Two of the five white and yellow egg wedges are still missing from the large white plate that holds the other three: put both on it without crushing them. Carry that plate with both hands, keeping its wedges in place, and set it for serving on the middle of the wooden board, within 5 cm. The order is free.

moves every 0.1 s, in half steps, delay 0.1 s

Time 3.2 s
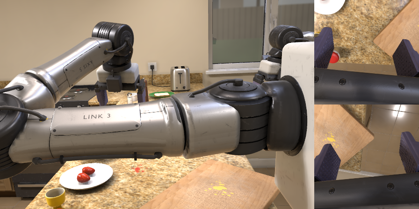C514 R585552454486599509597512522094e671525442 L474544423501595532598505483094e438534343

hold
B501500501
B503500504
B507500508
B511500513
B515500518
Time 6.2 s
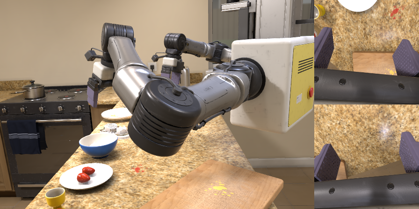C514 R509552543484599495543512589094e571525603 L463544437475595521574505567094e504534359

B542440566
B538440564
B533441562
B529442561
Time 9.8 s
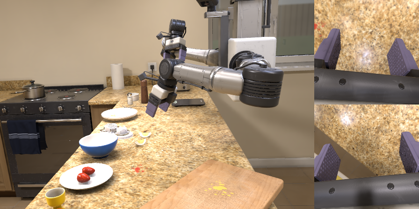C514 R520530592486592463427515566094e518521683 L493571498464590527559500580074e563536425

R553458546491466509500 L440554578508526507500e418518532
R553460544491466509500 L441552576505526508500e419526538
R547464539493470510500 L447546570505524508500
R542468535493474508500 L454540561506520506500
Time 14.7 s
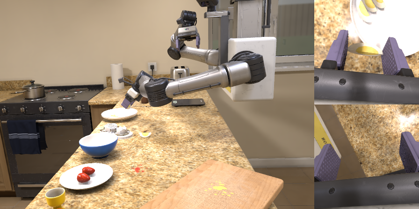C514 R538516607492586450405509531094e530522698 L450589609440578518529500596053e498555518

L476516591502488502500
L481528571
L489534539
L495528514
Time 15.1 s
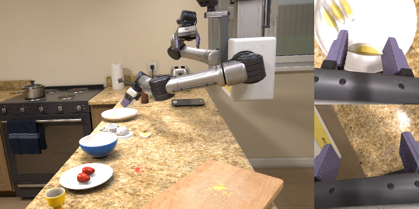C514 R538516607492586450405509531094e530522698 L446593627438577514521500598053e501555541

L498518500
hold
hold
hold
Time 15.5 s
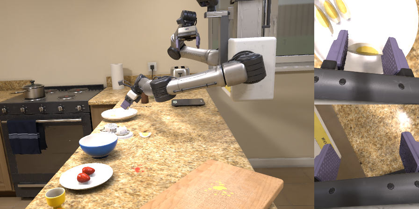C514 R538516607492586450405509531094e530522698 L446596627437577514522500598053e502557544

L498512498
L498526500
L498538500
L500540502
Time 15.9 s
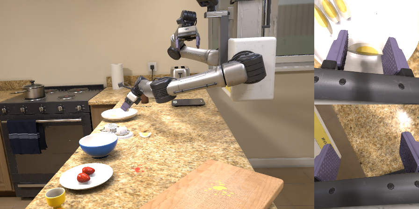C514 R538516607492586450405509531094e530522698 L446599627438577514522500598053e503558544

L498534500
L500524500500500500514
L500512500
hold
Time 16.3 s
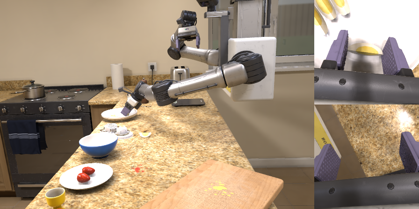C514 R538516607492586450405509531094e530522698 L446606627438577514522500598053e504562545

hold
hold
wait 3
R494506494500500500480 L500490500
R487516483500498500500 L500478500
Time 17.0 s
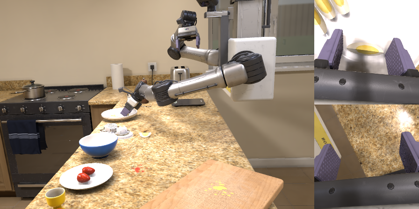C514 R537516607492586450405509531094e530522698 L446606627438577514522500598067e504562545

R474532468498496502500 L498456498
R463546455498494502500 L496438496500498500500
R454558445498492502500 L495424480504496496500
R448566438498490504500 L495424462509496493500
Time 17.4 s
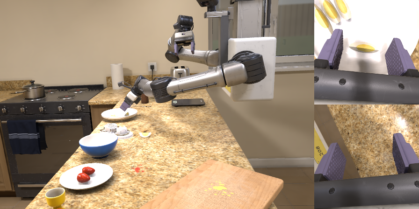C514 R531524600493586449404509528074e525526694 L446595627438577514521499598067e503558544

R445570434496490504500 L493440433515492487500
R445570434496492504500 L490460417519490481500
R445570434498492504500 L489474407521488479500
R445568434498490504500 L489480405521488479500
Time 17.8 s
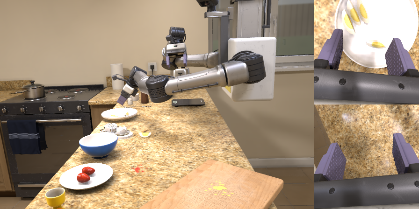C514 R520538587494584447403507521074e518538684 L444584613445581520515486598067e498554530

R443570434496490504500 L489482403523488480500
R443570434496490504500 L489480405523488480500
R445570434498492504500 L489480405521490479500
R445570434498492504500 L489480407521490479500
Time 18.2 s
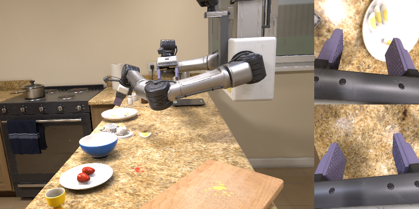C514 R508553573497583445401505514074e513549674 L441580593455584529503469595067e498556510

R445570434496490506500 L487480405523488480500
R443570434496490506500 L489480407523488480500
R442568436498492504500 L489480405522488477500
R442568436498492504500 L489478407521488479500
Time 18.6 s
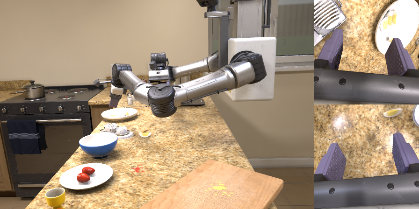C514 R496568559498582443400503507074e510558663 L439575573465585540490454588067e501558493

R442568436496492504500 L489480405521488479500
R444570436496492504500 L488482409521490479500
R450564440 L490482417519490481500
R457556451500498502500 L491484431515492487500
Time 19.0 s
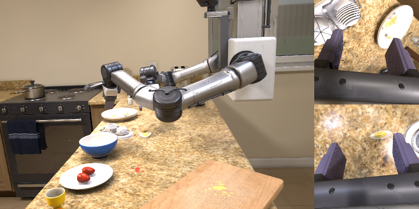C514 R485582546500581441400501500074e509565650 L436571554474582550475444579067e506559480

R470542468 L493490451511496491500
R481530483 L496494472506498494500
R490514493 L499496490
hold
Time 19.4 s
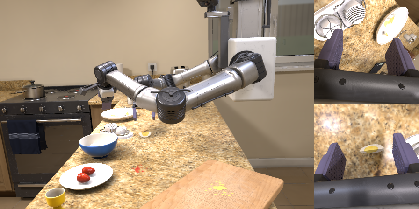C514 R479590540500581441400500500074e509568642 L435569544477580555469440574067e508559474

hold
hold
R500510500500500500497
R500524500500500500496
R500546500
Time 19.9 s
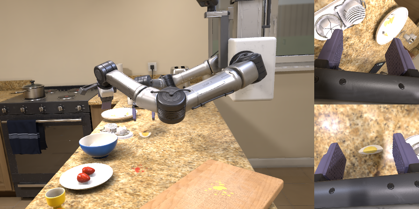C514 R479591540500581441400500500074e509569642 L435569544477580555469440574067e508559474

R500560500500502500500
R502560500
R502550502500500500497
R500536502
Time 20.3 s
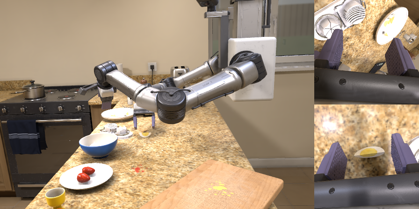C514 R479602540500581441400500501070e511574642 L435569544477580555469441574067e508559474

R498526500500500500497
R500514500
R500504500500500500497
R500500500
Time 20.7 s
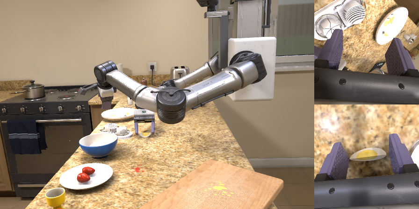C514 R479608540500581441400500501064e512577641 L435569544477580555469441574067e508559474

R500500500500500500497
hold
R500500500500500500497
hold
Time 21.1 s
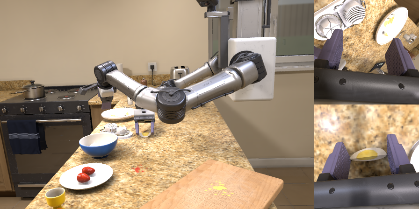C514 R479608540500581441400500501058e512577641 L435569544477580555469441574067e508559474

R500498500500500500497
hold
R500488500
R500472500
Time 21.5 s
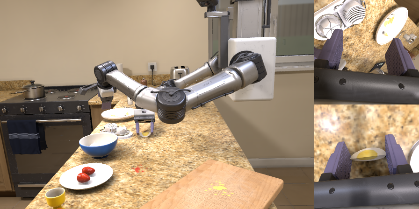C514 R479607540500581441400500501053e512577641 L435569544477580555469441574067e508559474

R496446504500504500500
R491428513500510500500
R482428535500522502500
R472444554500532500500
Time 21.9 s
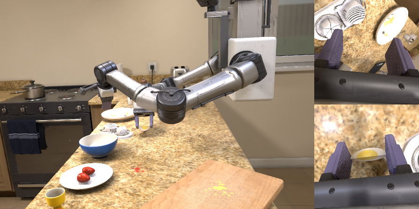C514 R479597541498581441400500504053e510572643 L435569544477580555469441574067e508559474

R467468568500538500500
R465486570500538500500
R463498572500538500500
R463500574500538500500
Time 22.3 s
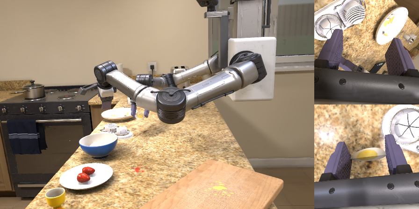C514 R472589554483581443404500529053e511569654 L435569544477580555469440574067e508559474

R463500574500538500500
R463500574500540502500
R465500574500540502500
R465500576500538500500
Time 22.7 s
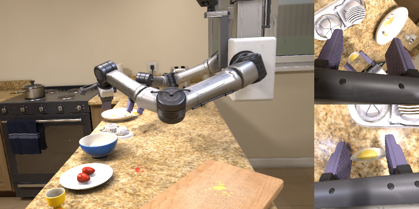C514 R465589569467580450416500554053e514569664 L435569544477580555469440574067e508559474

R463500574500538500500
R463500574500538500500
R465500574500540500500
R465498576500540502500
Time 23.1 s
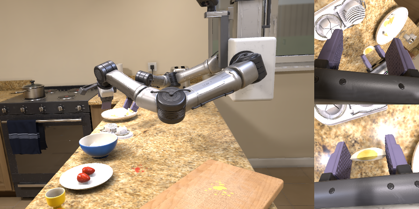C514 R457589585455580461434500575053e518569672 L435569544477580555469440574067e508559474

R465498576500538502500
R465500576500538500500
R467500576500540500500
R467498576500540500500
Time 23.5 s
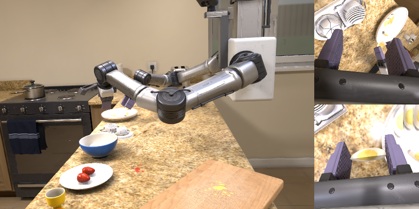C514 R450589601445580475458500591053e521569678 L435569544477580555469440574067e508559474

R467498576500538500500e507490519
R464500578500538500500e507488519
R464500580500538502500
R464504584502538502500
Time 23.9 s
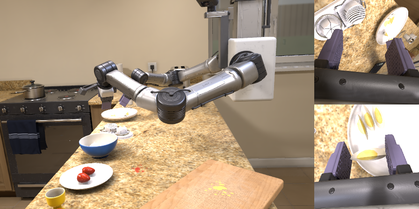C514 R443589617441580491485500599053e523567682 L435569544477580555469440574067e508559474

R466516580502528500500
R469526570500514500500
R481532545500506500500
R493528518
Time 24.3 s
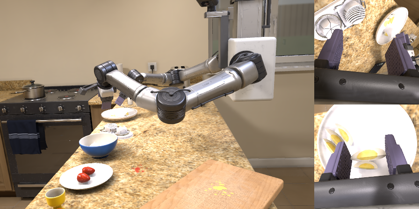C514 R436592633440580503505500600053e525567685 L435569544477580555469440574067e508559474

R500518500
hold
hold
hold
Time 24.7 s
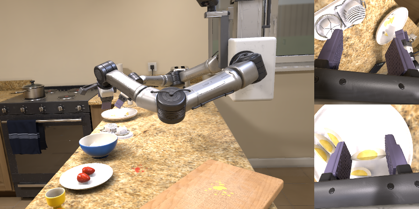C514 R435596635440580504506500600053e526569685 L435569544477580555469441574067e508559474

R500512500
R500524500
R500538500
R498540502
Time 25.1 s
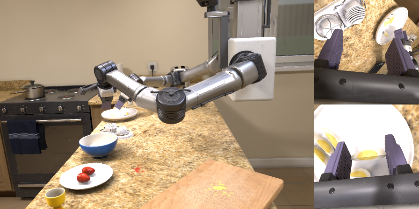C514 R435598636440580504506500600053e526570685 L435569544477580555469441574067e508559474

R498536502
R500524502500500500514
R500512500
hold
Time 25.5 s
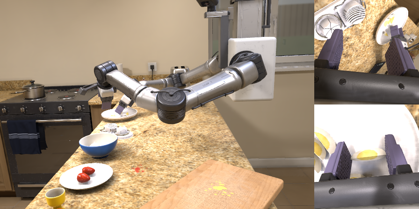C514 R435605636440580504506500600053e527573684 L435569544477580555469441574067e508559474

hold
hold
hold
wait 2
R500488500 L502504506500500500489
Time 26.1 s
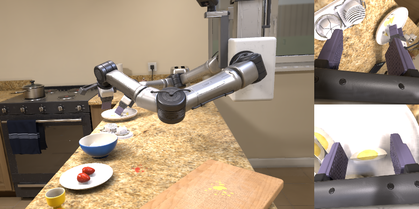C514 R435606636440580504506500600067e527573684 L435569544477580555469441574067e508559474

R500472500 L503508516
R500452500494496496500 L508514535
R500440502489494489489 L511520549500498500500
R502440506481490481500 L515528567
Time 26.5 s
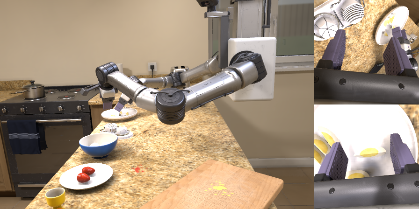C514 R435599636441581501504502600067e527571685 L436571549477580555469441574056e508560475

R501454512478488476500 L517534577
R502468522474486474500 L518536583
R500476532474486474500 L518536583
R499488538474486472500 L520536584502500500500
